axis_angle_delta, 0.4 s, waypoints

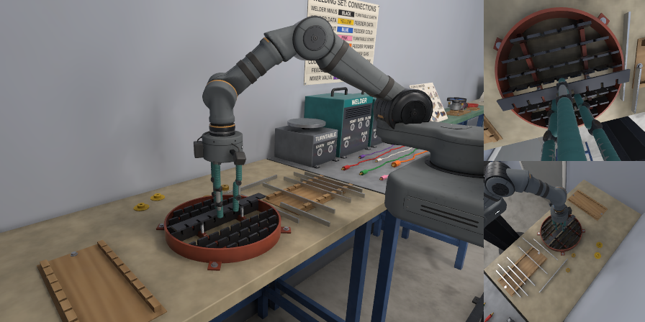R 493 330 70, 1 -1 -100, 50 -87 1, 44. Base. Camera -124 810 440, 72 -63 -30, -66 -75 -1

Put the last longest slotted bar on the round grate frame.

position: 0.1 -0.1 -0.5; rotation: 0.60 -0.77 0.22 0.1; gripper: 3.5
base: 0.0 0.0 0.0
